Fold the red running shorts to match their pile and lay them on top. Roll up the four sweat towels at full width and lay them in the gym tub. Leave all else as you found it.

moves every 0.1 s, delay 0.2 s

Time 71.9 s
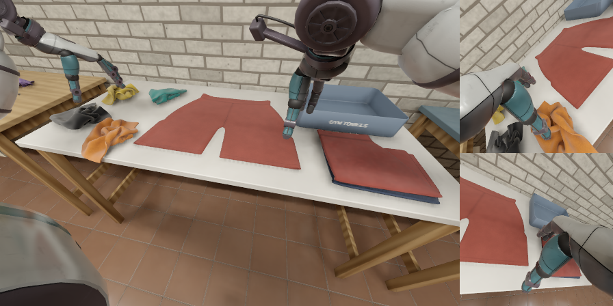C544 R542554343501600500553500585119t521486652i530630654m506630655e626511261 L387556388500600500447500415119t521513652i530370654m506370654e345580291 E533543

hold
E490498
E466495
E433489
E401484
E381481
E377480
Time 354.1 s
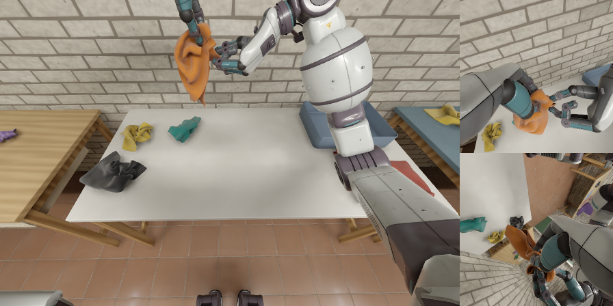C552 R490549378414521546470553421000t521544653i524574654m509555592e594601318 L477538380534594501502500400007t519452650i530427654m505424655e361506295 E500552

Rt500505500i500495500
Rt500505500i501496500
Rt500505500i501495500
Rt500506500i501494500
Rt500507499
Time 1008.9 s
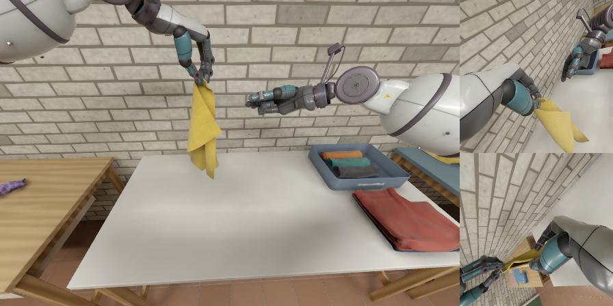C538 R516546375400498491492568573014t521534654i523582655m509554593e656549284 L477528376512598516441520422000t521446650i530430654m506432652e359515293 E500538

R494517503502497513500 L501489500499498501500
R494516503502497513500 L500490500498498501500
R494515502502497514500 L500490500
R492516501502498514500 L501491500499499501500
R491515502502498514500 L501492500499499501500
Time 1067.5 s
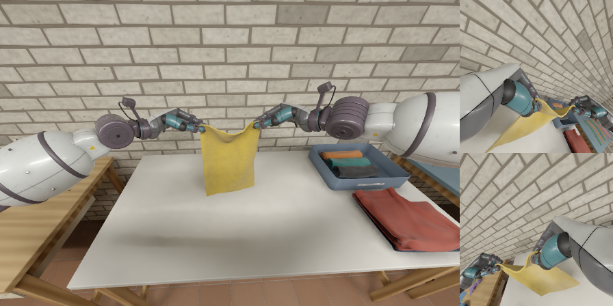C538 R523567381409541505508506599000t522547653i525569654m509555581e658533279 L472570380594533504504500400000t521453653i525432655m509444580e345578269 E500538

R502503501503499502500 L498499500500498502500
R503504501 L498501499
R502501500501500501500 L498499500
hold
R500500500
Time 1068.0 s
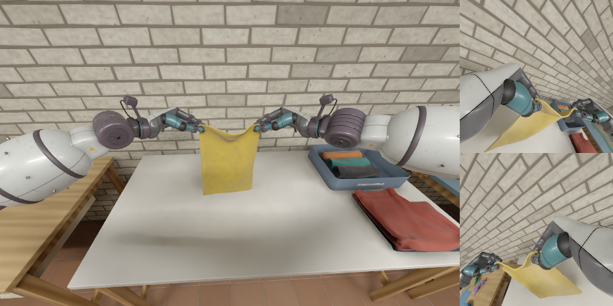C538 R524570382407538505505501600000t522547653i525569654m509555581e659538279 L471570381593537508509500400000t521453653i525432655m509444580e345576269 E500538

hold
hold
hold
hold
hold
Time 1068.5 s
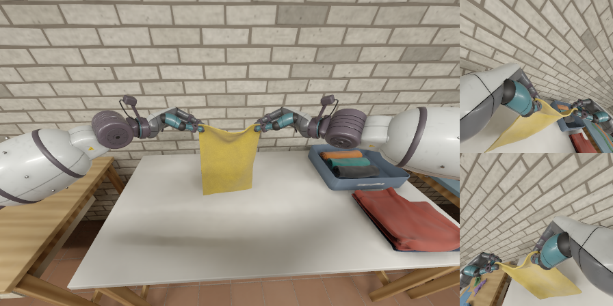C538 R524570382407537505505500600000t522547653i525569654m509555581e659538279 L470570381593537508509500400000t521453653i525432655m509444580e345576269 E500538

hold
hold
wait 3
Re500503500
Re501509499
Re501514499
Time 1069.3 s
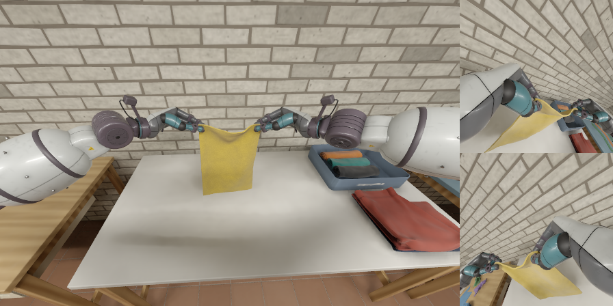C538 R524570382407537505505500600000t522547653i525569654m509555581e659538279 L470570381593537508509500400000t521453653i525432655m509444580e345576269 E500538

Re502516498
Re501516498
Re501516498
Re501516498
Re500518499
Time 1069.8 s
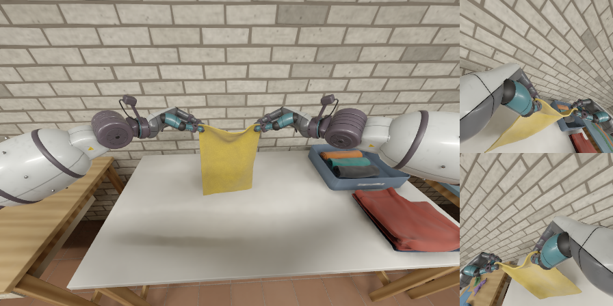C538 R524570381407537505505500600000t522547653i525569654m509555581e659545278 L470570381593537508509500400000t521453653i525432655m509444580e345576269 E500538

Re500518498 L500499500
Re499518498
Re499518498
Re498520499
Re498520499
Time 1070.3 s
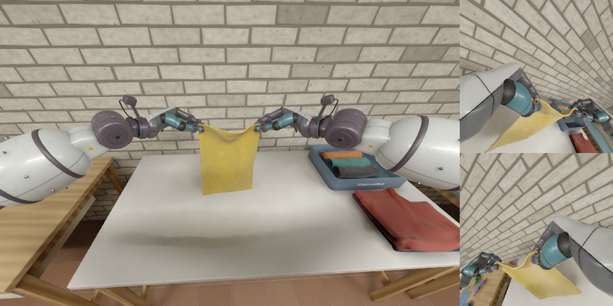C538 R524570382407537505505500600000t522547653i525569654m509555581e659554277 L470570381593537508509500400000t521453653i525432655m509444580e345576269 E500538

R500500500e498519499
Re497519499
Re497520499
Re496521499
R500501500e495522499
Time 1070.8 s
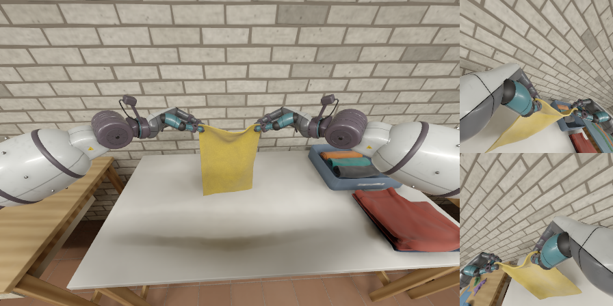C538 R524570381407537505505500600000t522547653i525569654m509555581e658564276 L470570380593537508509500400000t521453653i525432655m509444580e345576269 E500538

Re494522499
Re493523499
Re492525500
R500500500e492525500
Re490526500
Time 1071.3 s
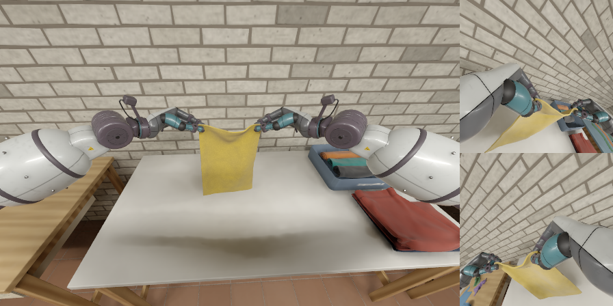C538 R524570382407537505505500600000t522547653i525569654m509555581e656576276 L470570380593537508509500400000t521453653i525432655m509444580e345576269 E500538

Re489526500
Re491520500
R500501500
hold
hold
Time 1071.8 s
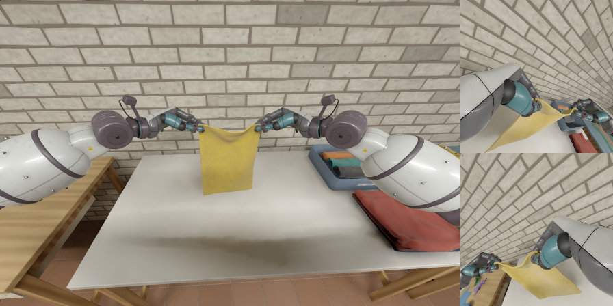C538 R524570381407537505505500600000t522547653i525569654m509555581e651589275 L470570380593537508509500400000t521453653i525432655m509444580e345576269 E500538

hold
hold
Le502507500
Le505516499
Le507521499
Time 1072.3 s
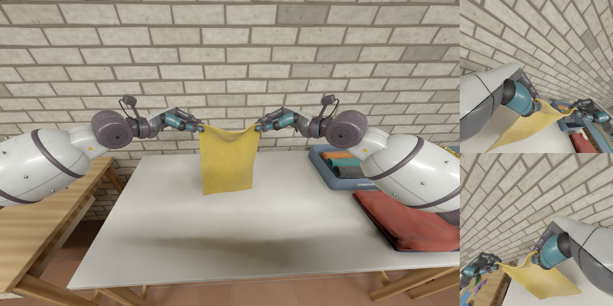C538 R524570381407537505505500600000t522547653i525569654m509555581e651589275 L470570380593537508509500400000t521453653i525432655m509444580e345576269 E500538

Le508522500
Le509523500
Le510522500
hold
hold
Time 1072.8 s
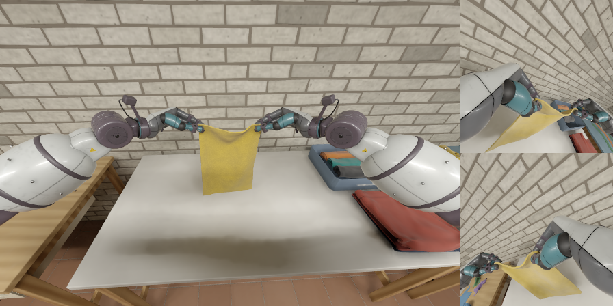C538 R524570381407537505505500600000t522547653i525569654m509555581e651589275 L470570380593537508509500400000t521453653i525432655m509444580e348587268 E500538

hold
hold
hold
hold
hold
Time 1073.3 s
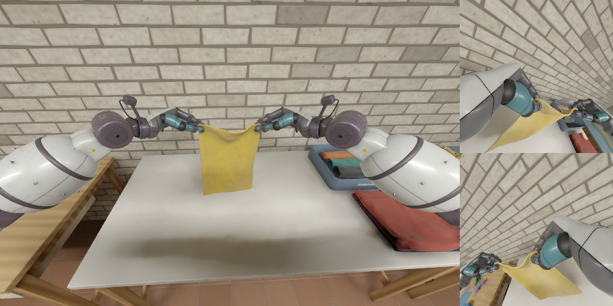C538 R524570382407537505505500600000t522547653i525569654m509555581e651589275 L471570380593537508509500400000t521453653i525432655m509444580e350590269 E500538

hold
R502500500492501500500 L498500500493498500500
R504500501484502501500 L496500500485497500500
R503500502480503501500 L497500501480496499500
R502502502478504501500 L498502502477496499500
R501503502477505501500 L499503502476495499500
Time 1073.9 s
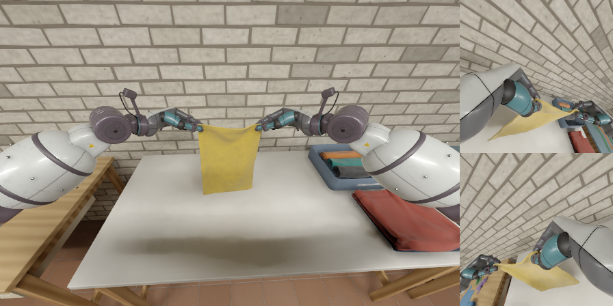C538 R525570382407537501507515599000t522547653i525569654m509555581e650588277 L469570380593537506512486402000t521453653i525432655m509444580e350588270 E500538

R501504501475506501500 L499503501475494499500
R501505500474506502500 L499504500475494498500
R501504501474506502500 L499504501474495498500
R501505501474505502500 L499505501474495498500
R501504501475504502500 L499504501475496498500
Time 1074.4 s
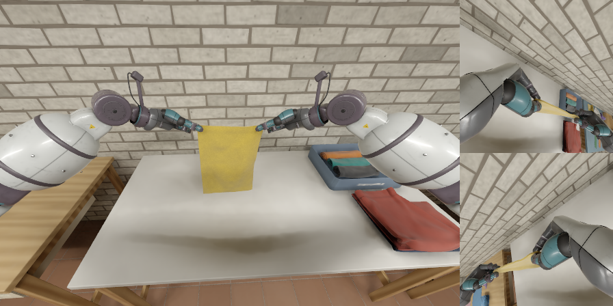C538 R525572382405531494516562577000t521547653i525569654m509555581e647583286 L469572381595532498519438424000t520453653i525432655m509444580e353584279 E500538

R500504501475503502500 L500504501475497498500
R500503501475503502500 L500503501475497498500
R500503501475503502500 L500504501475497498500
R501504501475503502500 L499504501475497498500
R500504501475503503500 L500503501475497497500
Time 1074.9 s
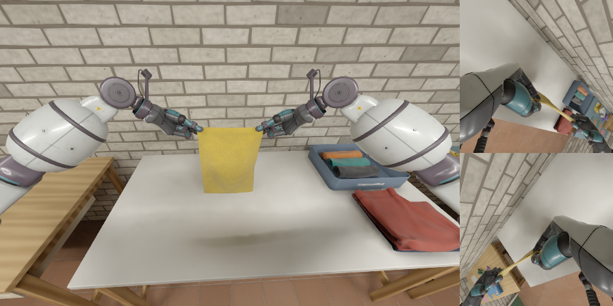C538 R525574382404524488517589543000t520547653i525569654m509555581e642581293 L469574381597524493519411457000t519453653i525432655m509444580e357582286 E500538

R500504501476503503500 L500504501475497497500
R500504501476503503500 L500504500476497497500
R501503500475503502500 L499503500476497498500
R501504499475503502500 L499503500475497498500
R500504500476503503500 L500504500475497497500
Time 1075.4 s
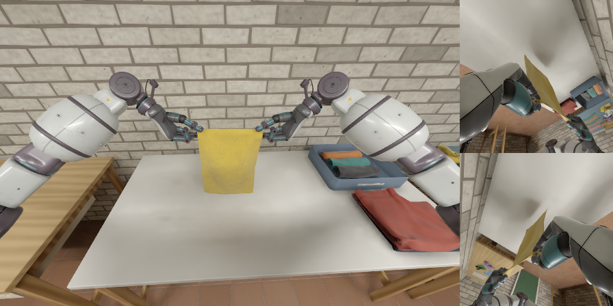C538 R526575382402513486513599497000t520547653i525569654m509555581e636581300 L469575381599513491513401503000t519453653i525433655m509444580e363581294 E500538

R500504500475503503500 L500504500475497497500
R500503500475503503500 L500504500476497497500
R500503500476503503500 L500503500476497497500
R500504499476503503500 L500504499475497497500
R500503499475503504500 L500503499475497496500
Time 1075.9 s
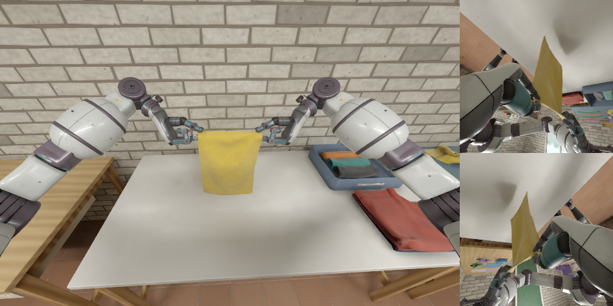C538 R526577382401503489507587452000t520547653i525569654m509555581e630582304 L469577381600503494505412548000t519453653i525433654m509444580e369582299 E500538

R500503499475503504500 L500503499475497496500
R500504499475503503500e495505502 L500503499476497497500
R500503499475503503500 L500503499476497497500
R500502498476503504500 L500502499475497496500
R500503498476503504500 L500502499475497496500
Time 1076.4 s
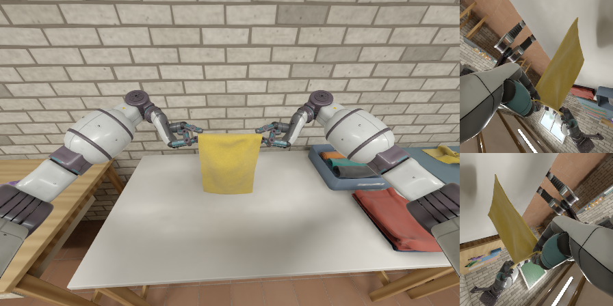C538 R526578382400495497500556417000t520547653i525569654m509555581e627585306 L469578380600495501496443582000t518453653i525433654m509444580e372586300 E500538

R500502499475503504500 L500502498476497497500
R500502499475503503500 L500502498476496497500
R500503498476503503500 L500502499475496496500e497509492
R500501498476504504500 L500502498475497496500
R500501498475504504500 L500501498476497496500
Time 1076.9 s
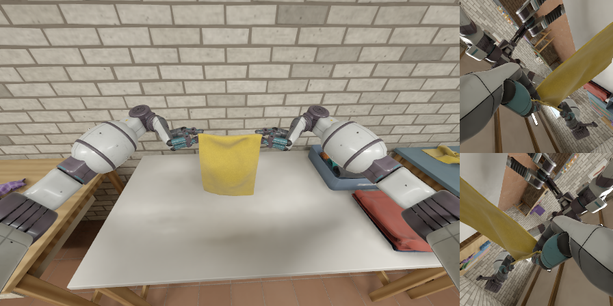C538 R526579382401491507492512401000t520547653i525569654m509555581e626590304 L469579380599491512487487598000t518453653i525433654m509444580e373591299 E500538

R500501498475504504500 L500501498476496496500
R500501498476504504500 L500501499475496496500
R500501498476504504500 L500501498475496496500
R500501498476503504500e510507486 L500501498476496496500
R500500499475503504500 L500501498476496496500
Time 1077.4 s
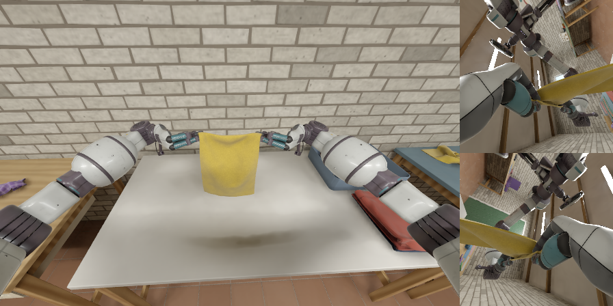C538 R526580381402492518485466407000t519547653i525569654m509555581e628596299 L469579380597492523481534592000t518453652i525434654m509444580e371596293 E500538

R500500499475504503500 L501500498475496496500
R500500498476504503500 L500500498475496496500
R500500498476504504500 L500499498476496496500e488502482
R500500499477504504500 L500500499478496497500
R500500499486503502500 L500500499486498498500
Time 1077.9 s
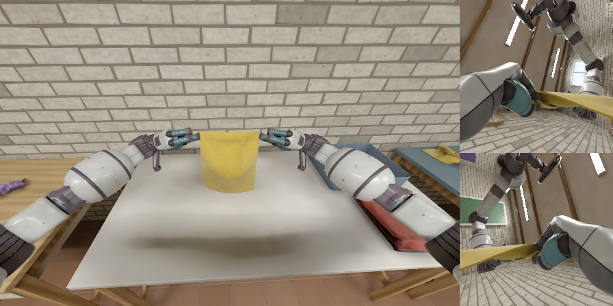C538 R525580381404498527483427434000t519547653i525569654m509555581e634599291 L469580380595498532480573565000t517453652i525434654m509444580e366600284 E500538

hold
hold
R500500501500500501500
hold
hold
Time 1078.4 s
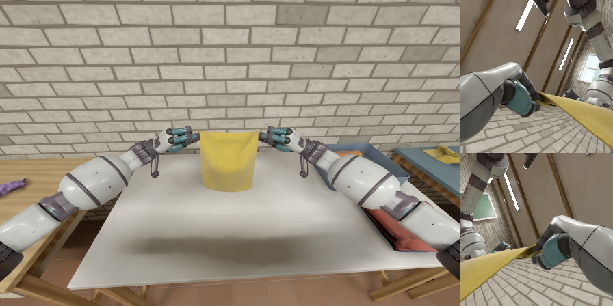C538 R526580381405501530483416448000t519547653i525569654m509555581e638600286 L469580380594501534480583551000t517453652i525434654m509444580e363600280 E500538

hold
hold
hold
hold
hold
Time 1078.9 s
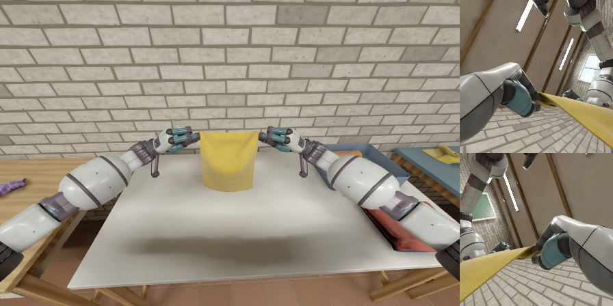C538 R526580381405501530483416448000t519547653i525569654m509555581e637600286 L469580380594501534480583552000t517453652i525434654m509444580e363601280 E500538

hold
hold
hold
hold
R499499499490502501500 L500500500489498498500
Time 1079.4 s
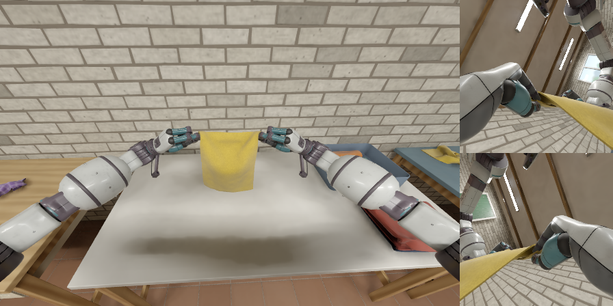C538 R526580381405501530483416448000t519547653i525569654m509555581e637600286 L469580380594501534480583552000t517453652i525434654m509444580e363601280 E500538

R499498499479503503500i500498500 L500499500479497497500t504496499m500500501
R500498498475503504500t502503499i500499500m500500501 L500499498475496497500i500503499
R500498498475504503500 L500498498475496497500
R500500499475504503500 L500500499475496496500m500501501
R500501500475504503500m500500501 L500499500475496496500m500501502
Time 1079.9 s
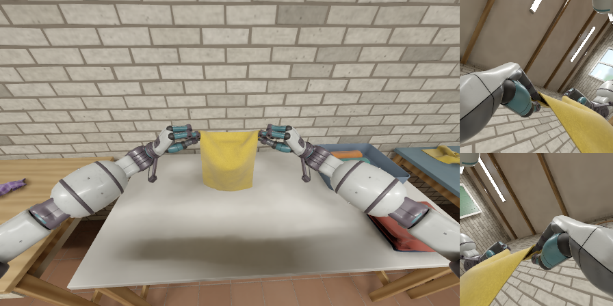C538 R525580381406507532484404475000t519547653i525569654m509555581e641600281 L469580380593508537482595524000t517453652i525434654m509444581e359600275 E500538

R500500500475504503500 L501500500475496497500
R500499499475504503500m500500501 L500498500475496497500
R500499499475504504500m500500501 L500499499475496496500i500502500
R501499500475505504500 L500499499475496497500
R500500500475504503500 L500499500475496497500t504496500
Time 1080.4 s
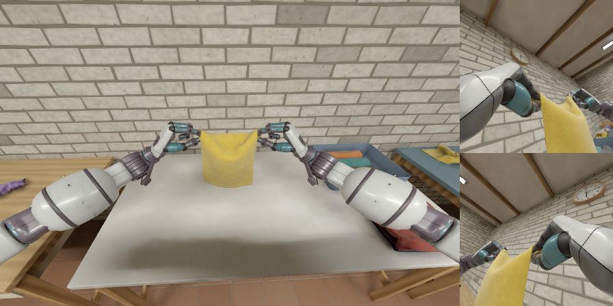C538 R525580381407518532488403522000t519547652i525569654m509555583e648597273 L469580380591518537489597477000t517453652i525434654m509445583e353598266 E500538

R500500500475504503500 L499499501475496497500m500500501
R500499501475504503500m500500501 L500500501475496497500
R501500501475504502500 L500500501475496497500t504496499i501504499
R501500501475504502500 L500499501475496497500
R500500501475504503500 L500500500475496497500
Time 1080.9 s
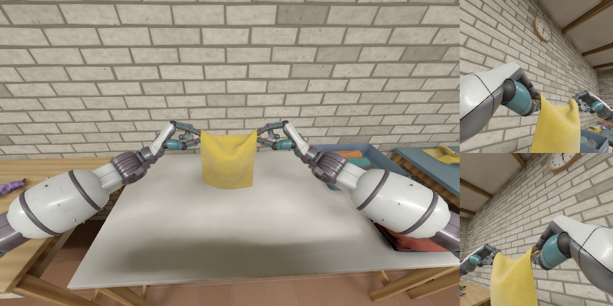C538 R525581381408528528496423564000t519547652i525569654m509555584e652594268 L469581380591528532499577436000t518453653i525434655m509445584e348594261 E500538

R500500501475504503500 L499500501475496498500t504495499
R500500501475504502500 L499500502475496498500
R500501501475504502500e500498503 L500500502476496498500e499495504
R501501502477504502500 L500501501477496498500
R500501501486502501500 L500500500485498499500
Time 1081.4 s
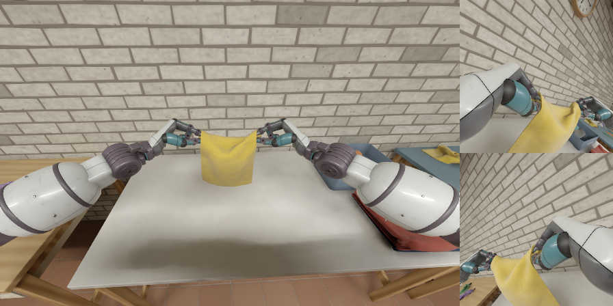C538 R525581381408535519504461592000t519548652i525569654m509555584e654590267 L469581380591535523508539408000t518453653i525434655m509445584e346589260 E500538

hold
R501500500
hold
L500500500
R500500500499501500500 L500500501499500500500
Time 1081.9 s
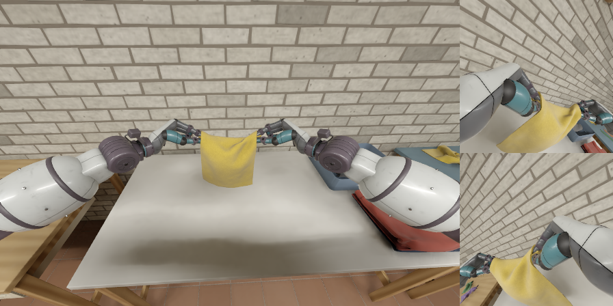C538 R525581381408537515506477597000t519548652i525569654m509555584e654589268 L469581380591537519511522403000t518453653i525434655m509445584e346587262 E500538

R500501501490502501500 L500501501491499499500
R501501502480503502500 L500501502482497498500
R501501503476503502500 L500501502477496497500
R500503502475503502500 L500503502475497498500
R500503502475504503500 L500503502475497498500
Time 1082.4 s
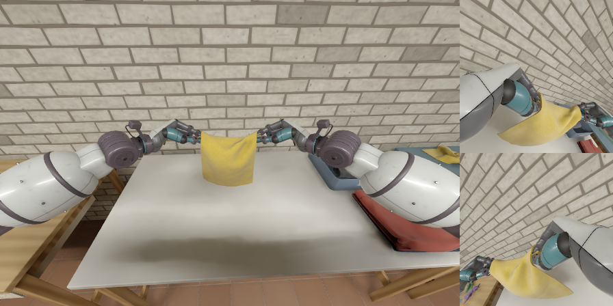C538 R526582382408537509510501599000t519548652i525569654m509555584e654587271 L469582380592537514515499401000t518453653i525434655m509445584e346586264 E500538

R501503502475504503500e496491515 L500503502475497498500
R500504503475503502500 L500504503475497497500
R500505504475503502500 L499504504475496497500
R500506505475504503500 L499506505475496498500
R501507505475504503500 L500507506475497498500e509494518
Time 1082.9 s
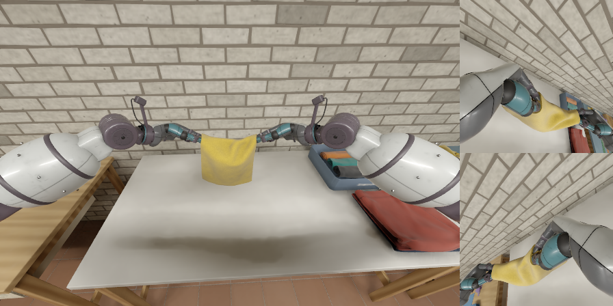C538 R525583382406535499515543589000t519548652i525569654m509555584e652584278 L469583381594534504519458411000t518453653i525434655m509445584e348583271 E500538

R501508506475503503500 L501508506475497497500
R501509506475504503500 L500509506475496497500
R500511506475504503500 L499511506475496497500
R500510507476504503500 L499510507475496497500
R500511507476504503500t503502500 L500511507475496497500
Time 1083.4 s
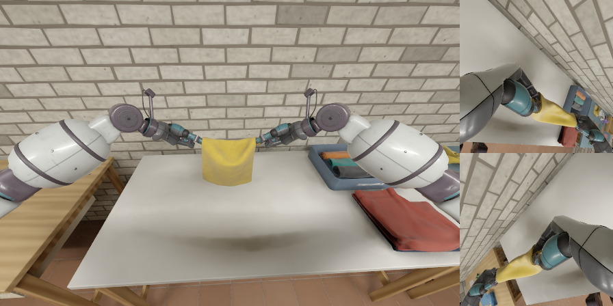C538 R526588385404525492517582554000t519548652i525569654m509555584e645584288 L469588384597526496519418446000t518453653i525435655m509445584e354582282 E500538

R500513507475504503500e487499517 L500513507476496497500
R500514507475504503500e487499517 L500514507476496497500
R500514507476504502500 L500514507475496498500
R500515507476505502500 L500515507475495498500
R500515507476505503500 L500514507476495497500
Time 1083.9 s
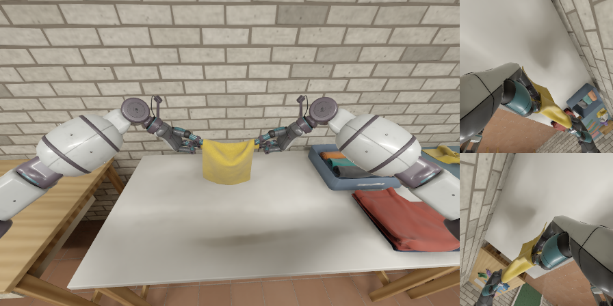C538 R526594388402516490515598514000t519548653i525569654m509555584e639584295 L469594387598516494516402485000t518453653i526435655m509445584e360583289 E500538

R500517506476505503500 L500517506476495497500e514502513
R500517505476504502500 L500517506476496498500
R501519506475505502500 L499518506476495498500
R500522506476505502500 L500521506476495498500
R499515504484503501500 L500515504484497499500
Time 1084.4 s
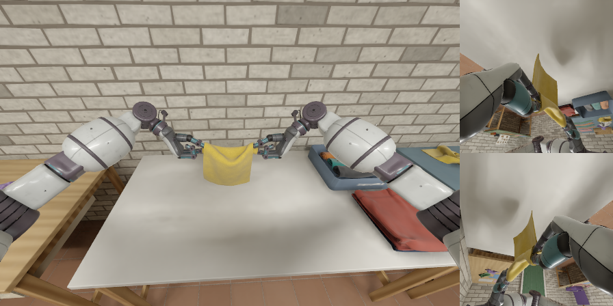C538 R526602392401509494510594468000t519547653i525569654m509555584e631587302 L469602391600509498509405531000t517453653i526435655m509445584e368585297 E500538

hold
R500499499
hold
hold
L500501501
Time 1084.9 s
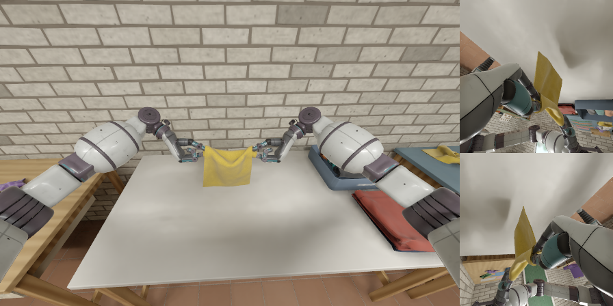C538 R526607393400507496508587451000t519547653i525569654m509555584e626589305 L469607392600507501505413549000t517453653i526435655m509445584e372587300 E500538

L500502502
R500501501 L500502502
hold
hold
hold
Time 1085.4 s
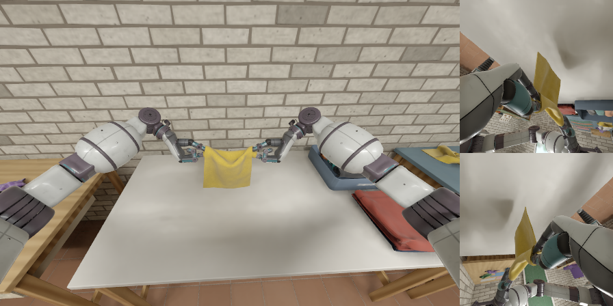C538 R526607393400507496508587451000t519547653i525569654m509555584e626589305 L469608392600507501505413549000t517453653i526435655m509445584e373588300 E500538

hold
hold
hold
hold
hold
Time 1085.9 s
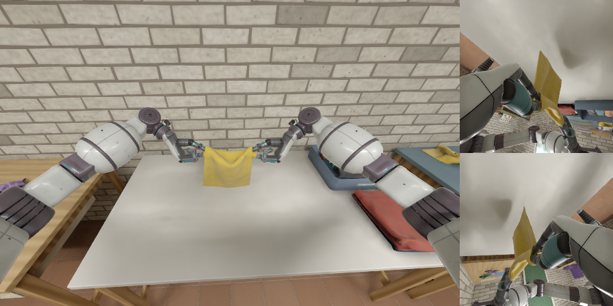C538 R526607393400507496508587451000t519547653i525569654m509555584e626589305 L469608392600507501505413549000t517453653i526435655m509445584e373588300 E500538

hold
hold
hold
hold
hold
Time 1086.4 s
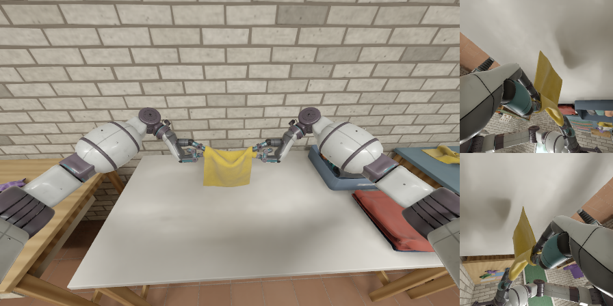C538 R526607393400507496508587451000t519547653i525569654m509555584e626589305 L469608392600507501505413549000t517453653i526435655m509445584e373588300 E500538

hold
hold
hold
R500505502494502500500 L500505501494498500500
R500511503489504500500 L500510501488497500500
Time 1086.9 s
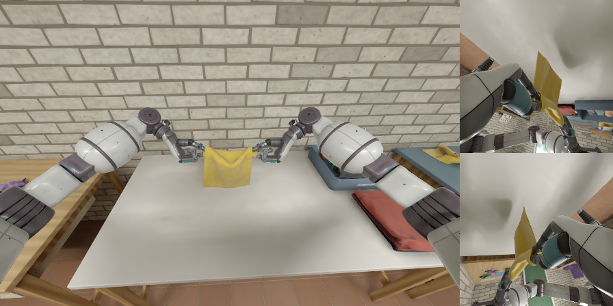C538 R526607393400507496508587451000t519547653i525569654m509555584e626589305 L469608392600507501505413549000t517453653i526435655m509445584e373588300 E500538

R499515503487504500500 L501514502486496501500
R500514502486504499500 L501513503487496501500
R500513501486504498500 L500513501487496502500
R500514499487504498500 L500513498486496502500
R499514497487504497500 L500514498487496503500
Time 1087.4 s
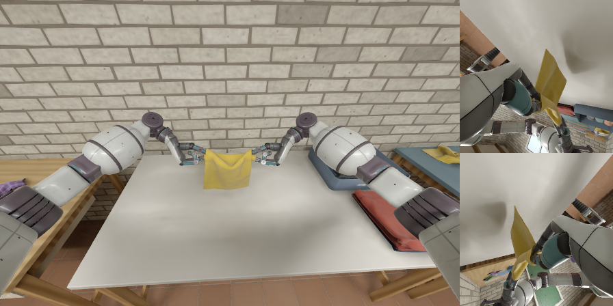C538 R526614395400509502505573431000t519547653i525569654m509555584e622591307 L469614393599509506502427568000t517453653i526435655m509445584e376589302 E500538

R500515496487504495500 L500515497487496505500
R500514493489504495500 L500514493489496505500
R500514488492503496500e507500495 L500514488491497505500
R500512484495501497500 L500514484494498503500
R500510483496500498500 L500511483496499502500e491502491
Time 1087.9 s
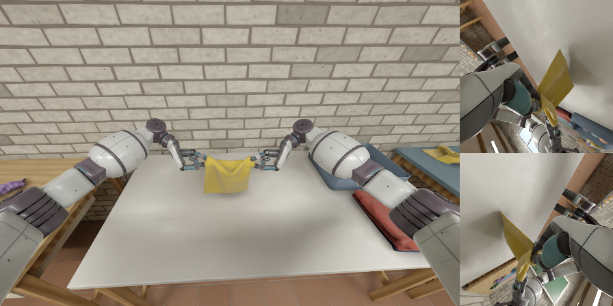C538 R525622392402517507504557418000t519547653i525569654m509555584e621592307 L469621391598517511501442582000t517453653i526435655m509445584e378591302 E500538

R499511483497500499500 L500511483497500501500e490501491
R500511483498501499500 L500510483498500501500e491503490
R501512483498501499500 L500512482498500501500e491506489
R501509483498500499500 L500510483498500501500
R500512483 L500512483498500501500
